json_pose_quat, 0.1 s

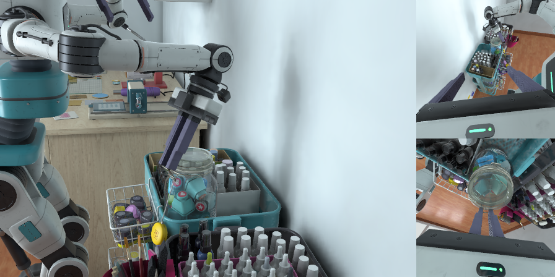R 376 -478 909, -44 -21 -87, 44 -90 0, 16. L 331 37 1176, 32 -68 -66, -90 -44 2, 128. Camera 233 -1434 1324, 22 91 -34, 97 -22 4
{"right": {"position": [0.376, -0.478, 0.909], "rotation": [0.056, 0.943, 0.218, -0.245], "gripper": 0.016}, "left": {"position": [0.331, 0.037, 1.176], "rotation": [0.228, 0.776, -0.475, 0.347], "gripper": 0.128}}

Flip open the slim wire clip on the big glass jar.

{"right": {"position": [0.377, -0.478, 0.905], "rotation": [0.055, 0.944, 0.219, -0.243]}, "left": {"position": [0.332, 0.037, 1.176], "rotation": [0.229, 0.776, -0.475, 0.346]}}
